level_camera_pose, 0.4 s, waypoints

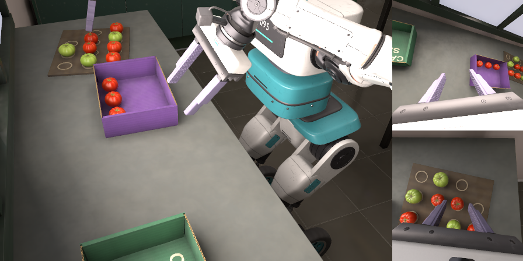R -400 582 1342, -27 96 -5, -18 0 98, 68. L -29 449 671, -55 83 12, -44 -41 80, 75. Base. Camera 673, 0 63 77, 100 0 0
R400645586473596495482500598068 L493612418445583512456459580075 B500500500

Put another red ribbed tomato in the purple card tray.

R399661586473596495482500598068
